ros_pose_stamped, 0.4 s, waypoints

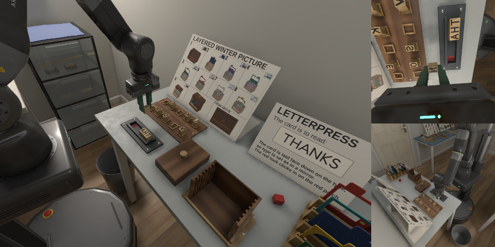R 448 41 854, 0 0 -100, -99 -13 0, 23. Base. Camera 225 -503 1286, 46 59 -66, 82 -57 6
pose: {position: {x: 0.4479, y: 0.0410, z: 0.8543}, orientation: {x: -0.751, y: 0.661, z: -0.001, w: 0.002}}
gripper: {position: 0.0228}
base: {forward: 0.0000, left: 0.0000, turn_left: 0.000}

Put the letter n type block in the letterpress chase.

pose: {position: {x: 0.3996, y: -0.0106, z: 0.8503}, orientation: {x: -0.751, y: 0.660, z: -0.001, w: 0.001}}
gripper: {position: 0.0009}
base: {forward: 0.0006, left: -0.0005, turn_left: 0.000}
